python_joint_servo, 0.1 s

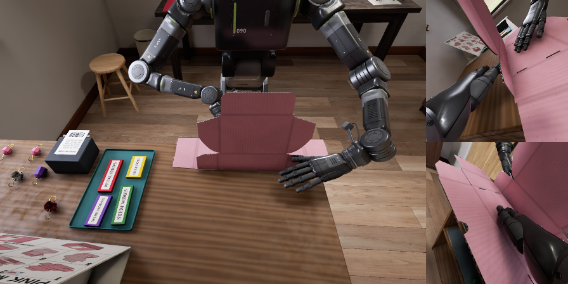R joints 35 42 -73 120 7 -49 48, 385 -44 743, 19 14 -97, 77 59 24, 30, tips 55 104 74, 27 143 97, 4 155 100, -18 145 98, -40 122 86. L joints 54 34 -50 61 105 -66 -74, 561 174 787, 5 -26 -96, -21 94 -27, 36, tips 66 -97 77, 26 -144 97, 4 -153 102, -17 -145 97, -40 -122 87. Torso joints 267. Base. Camera 1008 -70 1454, -67 -8 -74, -7 100 -4
right.servo_j([0.620, 0.729, -1.274, 2.086, 0.118, -0.858, 0.837])
right.gripper.move(0.030)
right.move_thumb(0.055, 0.104, 0.074)
right.move_index(0.027, 0.143, 0.097)
right.move_middle(0.004, 0.155, 0.100)
right.move_ring(-0.018, 0.145, 0.098)
right.move_little(-0.040, 0.122, 0.086)
left.servo_j([0.942, 0.596, -0.867, 1.058, 1.839, -1.154, -1.297])
left.gripper.move(0.036)
left.move_thumb(0.066, -0.097, 0.077)
left.move_index(0.026, -0.144, 0.097)
left.move_middle(0.004, -0.153, 0.102)
left.move_ring(-0.017, -0.145, 0.097)
left.move_little(-0.040, -0.122, 0.087)
torso.move(0.267)
base.move(0.000, 0.000, 0.000)

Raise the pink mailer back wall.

right.servo_j([0.654, 0.713, -1.305, 2.052, 0.215, -0.912, 0.806])
right.gripper.move(0.016)
right.move_index(0.027, 0.134, 0.106)
right.move_middle(0.002, 0.138, 0.116)
right.move_ring(-0.016, 0.136, 0.107)
right.move_little(-0.040, 0.124, 0.085)
left.servo_j([0.953, 0.656, -0.827, 0.963, 1.869, -1.209, -1.381])
left.gripper.move(0.034)
left.move_thumb(0.062, -0.100, 0.077)
left.move_ring(-0.017, -0.145, 0.098)
left.move_little(-0.040, -0.123, 0.084)
torso.move(0.266)
